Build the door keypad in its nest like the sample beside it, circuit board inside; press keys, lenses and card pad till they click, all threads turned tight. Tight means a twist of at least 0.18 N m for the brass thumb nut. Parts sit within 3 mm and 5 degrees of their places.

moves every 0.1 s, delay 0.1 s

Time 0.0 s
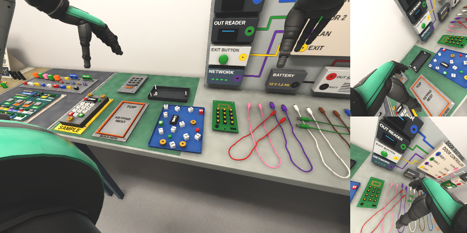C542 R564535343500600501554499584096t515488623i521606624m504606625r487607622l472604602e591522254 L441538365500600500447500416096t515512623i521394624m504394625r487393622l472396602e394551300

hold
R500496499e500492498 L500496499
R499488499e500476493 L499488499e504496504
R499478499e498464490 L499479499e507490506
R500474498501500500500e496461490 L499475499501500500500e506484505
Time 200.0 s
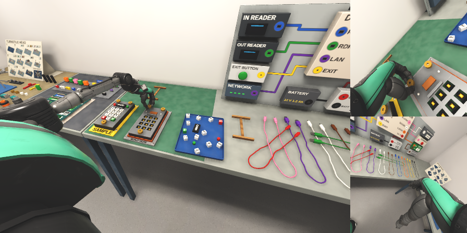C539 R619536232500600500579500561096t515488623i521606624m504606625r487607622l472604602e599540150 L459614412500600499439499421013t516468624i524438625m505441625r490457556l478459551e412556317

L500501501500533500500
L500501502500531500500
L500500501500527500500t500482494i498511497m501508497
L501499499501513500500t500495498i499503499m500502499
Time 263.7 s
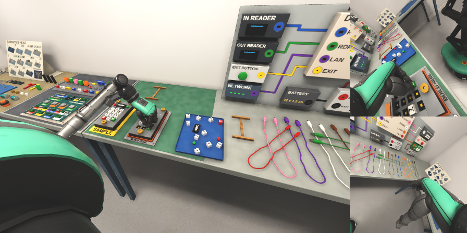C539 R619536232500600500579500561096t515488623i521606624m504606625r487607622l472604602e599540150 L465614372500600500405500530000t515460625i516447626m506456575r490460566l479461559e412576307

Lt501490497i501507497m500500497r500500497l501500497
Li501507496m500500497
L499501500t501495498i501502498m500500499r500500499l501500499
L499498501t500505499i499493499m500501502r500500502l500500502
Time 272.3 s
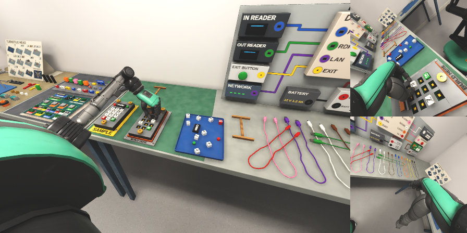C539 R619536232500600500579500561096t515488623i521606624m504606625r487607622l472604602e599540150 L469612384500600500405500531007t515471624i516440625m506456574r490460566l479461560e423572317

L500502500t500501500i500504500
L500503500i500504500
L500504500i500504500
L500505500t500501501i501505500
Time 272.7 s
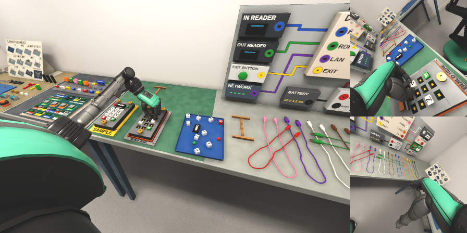C539 R619536232500600500579500561096t515488623i521606624m504606625r487607622l472604602e599540149 L469613384500600500405500531006t515472624i516445626m506456574r490460566l479461560e423572317

L500505500t500497500i500503499
L499505500t501490498i502508497m500500498r500500498l500499498
Lt501483496i502514494m500500497r500500497l501500497
Lt501483496i502513495r500500497l501500497
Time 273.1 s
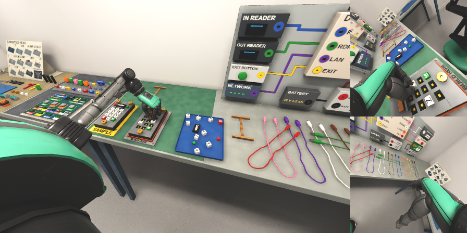C539 R619536232500600500579500561096t515488623i521606624m504606625r487607622l472604602e599540150 L469614384500600500405500531000t515469624i517451625m506456574r490460566l479461559e424573317

Lt501490498i501506498m501500497r500500497l501500497
Lt501497500i500498501m501500497r500500497
L499502500t501494499i500501500l500500498
L499500500t501497499i500496501m500501500r499500500l501500500
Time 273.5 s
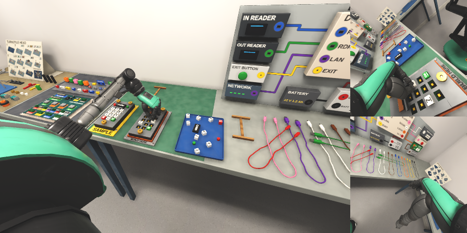C539 R619536232500600500579500561096t515488623i521606624m504606625r487607622l472604602e599540150 L469614384500600500405500531000t515465624i518454624m507456570r490460561l479461555e424573317

L500498500t500503500i498487502m499500503r500500502l500500502
L500495500t500508500i498481501m499500505r500499504l500500504
L501490498t500509501i498482501
L506483494500498500500i499490500m500500502r500500502
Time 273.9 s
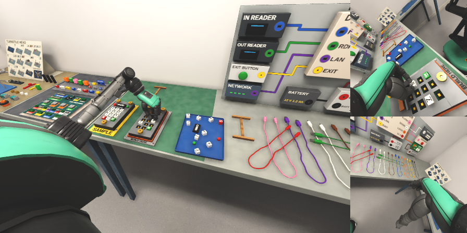C539 R619536232500600500579500561096t515488623i521606624m504606625r487607622l472604602e599540149 L469612384500600500405500531006t515469624i516440625m506456573r490459564l479461558e424572317

L515480487500494499500r500501501l500500501
L529488476500489499500r500501501
L540499465500485498500r500500501
L546505459499483498500
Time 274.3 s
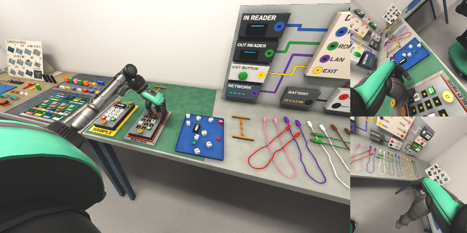C539 R619536232500600500579500561096t515488623i521606624m504606625r487607622l472604602e599540149 L478607377500600500402500520013t515473624i515434625m506456574r490460566l479461559e420574314

L548505459499483498500
L548505459499482498500
L548505459500482497500
L547505460500483497500
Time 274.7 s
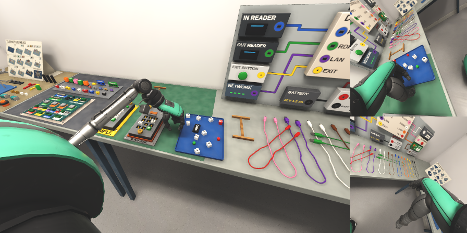C539 R619536232500600500579500561096t515488623i521606624m504606625r487607622l472604602e599540150 L498609360502600500400502494013t515473625i515434625m506456574r490460566l479461559e416581305

L545505462500483498500
L537507468499486498500
L527509477499490498500
L515510487500494499500
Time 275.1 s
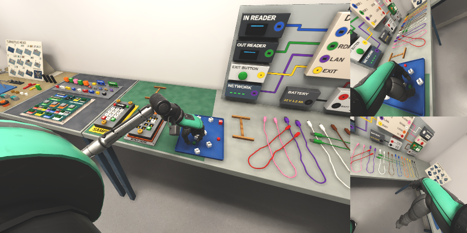C539 R619536232500600500579500561096t515488623i521606624m504606625r487607622l472604602e599540150 L515612346505600501404505473013t515473625i515434625m506456574r490460566l479461559e419588300

L506509495
L500507499
L499504500
L500502500
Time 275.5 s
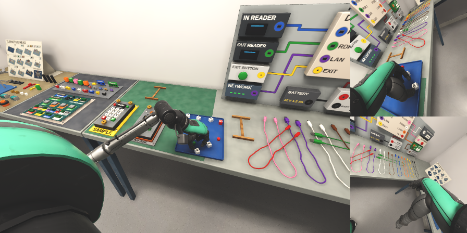C539 R619536232500600500579500561096t515488623i521606624m504606625r487607622l472604602e599540149 L518615343505600502405505469013t515473625i515434625m506456574r490460566l479461559e421591298

hold
L500500500
hold
hold
L499506501500499500500
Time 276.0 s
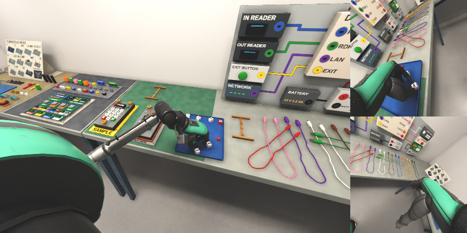C539 R619536232500600500579500561096t515488623i521606624m504606625r487607622l472604602e599540150 L518616343505600502405505469013t515473625i515434625m506456574r490460566l479461559e421591298

L499511501500498500500
L500513500
L500511500t500496500i500503500
L500507500t500494500i500505500
